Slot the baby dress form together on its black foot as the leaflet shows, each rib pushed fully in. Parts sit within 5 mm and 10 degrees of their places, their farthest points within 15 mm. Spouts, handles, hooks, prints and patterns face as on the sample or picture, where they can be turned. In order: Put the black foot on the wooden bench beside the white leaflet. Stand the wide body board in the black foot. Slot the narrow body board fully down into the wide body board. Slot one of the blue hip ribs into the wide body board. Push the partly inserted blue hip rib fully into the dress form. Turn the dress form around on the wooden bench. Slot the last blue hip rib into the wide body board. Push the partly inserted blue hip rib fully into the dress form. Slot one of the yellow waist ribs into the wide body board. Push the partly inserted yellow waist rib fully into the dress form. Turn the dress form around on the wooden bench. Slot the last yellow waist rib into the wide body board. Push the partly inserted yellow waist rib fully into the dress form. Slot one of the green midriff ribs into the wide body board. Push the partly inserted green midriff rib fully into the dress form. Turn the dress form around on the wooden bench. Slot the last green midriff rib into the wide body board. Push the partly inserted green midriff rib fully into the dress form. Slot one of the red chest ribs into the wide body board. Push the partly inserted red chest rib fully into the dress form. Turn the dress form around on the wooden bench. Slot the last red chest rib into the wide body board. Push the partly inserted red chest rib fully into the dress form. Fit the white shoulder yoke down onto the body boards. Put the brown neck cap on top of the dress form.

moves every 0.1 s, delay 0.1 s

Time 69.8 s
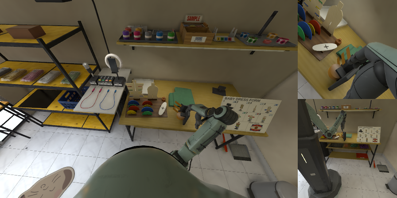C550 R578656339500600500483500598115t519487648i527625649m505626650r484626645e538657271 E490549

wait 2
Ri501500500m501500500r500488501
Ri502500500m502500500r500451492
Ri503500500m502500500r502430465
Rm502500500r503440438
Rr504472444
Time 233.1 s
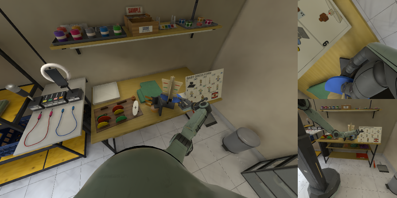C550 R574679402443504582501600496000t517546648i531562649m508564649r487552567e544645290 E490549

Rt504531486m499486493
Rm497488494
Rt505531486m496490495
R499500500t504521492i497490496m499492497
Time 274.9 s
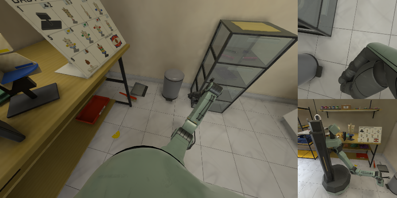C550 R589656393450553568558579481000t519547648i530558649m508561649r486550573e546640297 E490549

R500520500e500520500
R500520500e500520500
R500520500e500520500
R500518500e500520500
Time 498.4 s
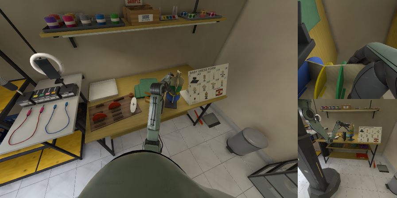C548 R549630399574562524486479597109t519484646i527611650m505614650r484643634e505655293 E489548

Rt500502501r500498502
Rt500502501r500497502
Rt500503501
Rr500497502
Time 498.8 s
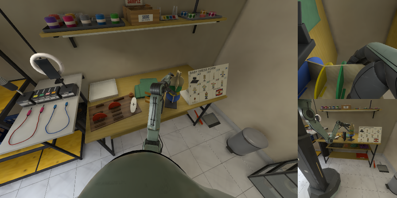C548 R549630399574562524486479597110t519486647i527615650m505616650r484641637e505655293 E489548

Rt500503501r500497502
Rr500497502
Rt500503501r500497502
R499499500t500503501r500497502
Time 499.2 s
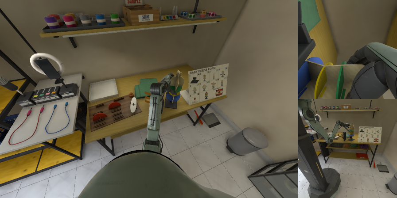C548 R549630399574562524486479597107t519489648i527615650m505616650r484637639e505655293 E489548

R494495498t500503501r500497502
R489491496t500503501r500497502
R486488495t500503500
R486488495t500503500r500497502
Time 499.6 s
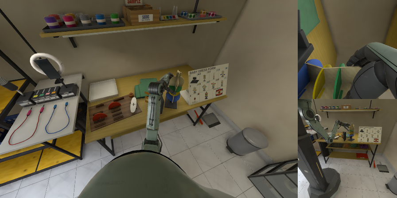C548 R544627397574562524486479597103t520493649i527615650m505616650r484633642e504655294 E489548

R487488496t500503500
R487488496r500497502
R487488496r500497502
R487489496r500497502
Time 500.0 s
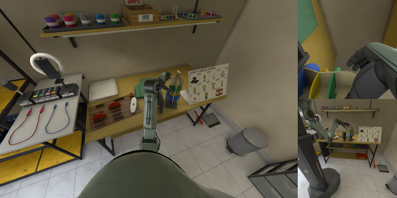C548 R539621396574562524486479597101t520496649i527615650m505616650r484630644e501654296 E489548

R492494497r500497501
Rr500497501
Rr500497501
R501500500r500497500
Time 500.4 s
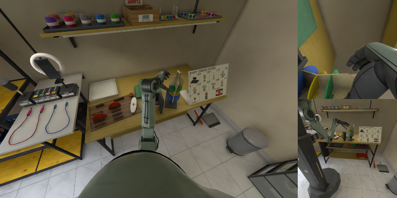C548 R537620395574562524486479597100t520496649i527615650m505616650r484626645e500653297 E489548

Rr500497500
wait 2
Rt500498500i501503501m501502500r499490501
Rt500495499i502503501m502505500r500457493
Rt500492499i503508500m503508500r501433467
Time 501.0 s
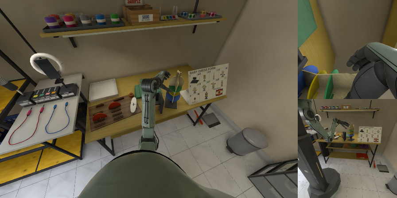C548 R537620395574562524486479597103t519495649i528618650m505617650r484617646e500653297 E489548

Rt500493499i502507499m503508500r503440439
Rr502469447
hold
Rr501499492
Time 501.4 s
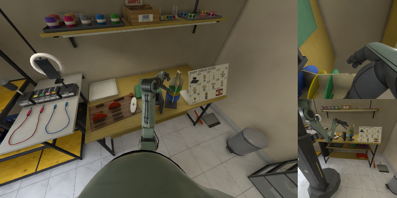C548 R537620395574562524486479597115t519487648i530626649m508626650r486548587e500653297 E489548

Rr500500495
R493501498499499502500t500508501i500497501m500496500
R481503496499498505500t500511501i500493501m500493500r500501497
R468505494498497507500t500513501i500490501m500490500
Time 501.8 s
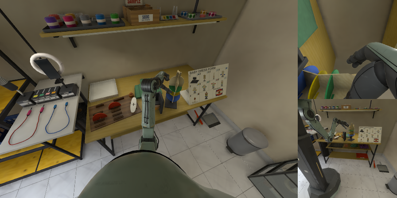C548 R534620394573564524486480597113t520492648i530624650m508624650r487548580e499653297 E489548

R457508491496496509500t500511500i501490500m500490500
R451509490495495511500t500511500m500489500
R449509489495495512500t500511500i500495499m500489500
R449509489495495512500t500511500i500493499m500489500
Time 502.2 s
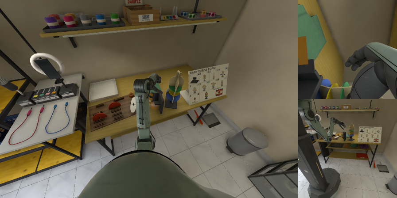C548 R515624390561575525482483597085t520506649i531611651m508610650r487549580e493653297 E489548

R448510488495495512500t500511500i500491500m500489500
R448509488495495512500t500510500i500490500m500489500
R448509488495495512500t500509500i500489500m500489500
R449509488495496512500t500508500i500489500m500489500
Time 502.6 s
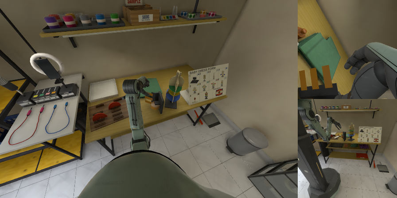C548 R491629385546586523477486596060t520519649i531600650m508596650r487549580e486653296 E489548

R449509488495495512500t500508500i500489500m500489500
R449509488494495511500t500509500i500489500m500489500
R449509488494495511500t500509500i500489500m500489500
R449509488495495512500t500510500i500489500m500489500
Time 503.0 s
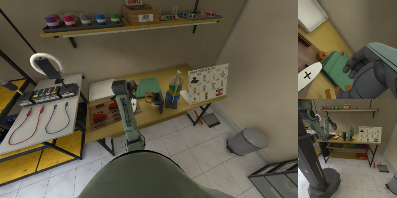C548 R468633379529594519473489596035t520529649i531586650m508583650r487549580e479652295 E489548

R449510487495495512500t500509500i500489500m500494500
R449510487494495511500t500504500i500494500m500495500
R449510487494495511500t500500499i500498499m500498499
R450510486494496511500t500504499i500497499m500496499r500500499
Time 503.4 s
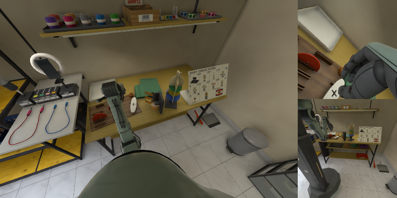C548 R445638374512598512467492594017t520538649i531575650m508574650r487549580e473652293 E489548

R450511486494496511500t500501500i500498500m500499500r500499500
R450512487494495511500t500502500i500499500m500499500r499500500
R451514486494495511500t500507498i499497499m500497499r500500498
R452517486494496511500t499500500i500499500m500501500r500500501
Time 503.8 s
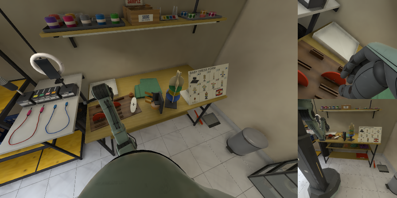C548 R422643367496600503462496592013t520540648i531573650m508572650r486548579e469652290 E489548

R455520487495496511500r500500501
R463521489496497509500t500496501
R473521492497498506500i500501500
R485517496498499504500
